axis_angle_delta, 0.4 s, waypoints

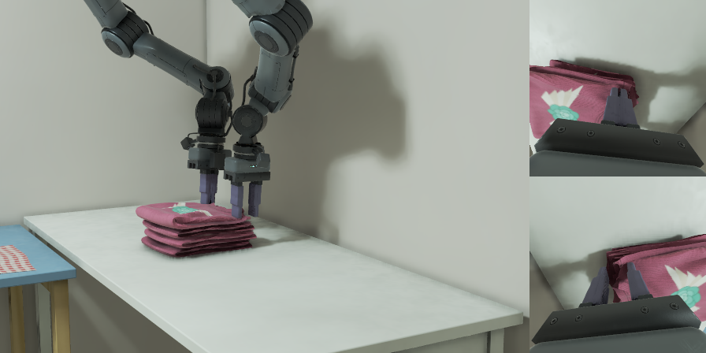R 355 -55 83, -4 5 -100, -100 -1 4, 34. L 341 89 90, -11 -5 -99, 99 0 -11, 3. Base. Camera -631 -1607 437, 55 82 -15, 83 -56 0

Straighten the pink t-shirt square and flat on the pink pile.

right position: 0.3 0.1 0.0; rotation: -0.92 -0.02 -0.38 0.1; gripper: 3.4
left position: 0.1 0.0 0.1; rotation: -0.21 -0.35 0.91 0.3; gripper: 0.5
base: 0.0 0.0 0.0
